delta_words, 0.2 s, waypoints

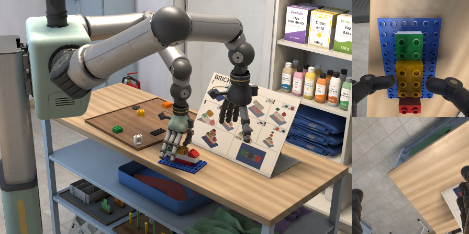R 192 692 1533, 0 100 0, -28 0 96, 126, tips 0 -75 145, 23 74 147, 0 74 147, -23 74 147. L 23 918 1832, 1 100 -1, 60 0 80, 36, tips 0 28 127, 23 -84 143, 0 -26 128, -23 -82 144. Base. Camera 1835, 0 39 92, 100 -1 0

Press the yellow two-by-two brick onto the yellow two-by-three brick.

R right 0 tipaway 0 L left 8 up 18 away 22 open 3t500501500i500489493m500498502r500488492 B500500499
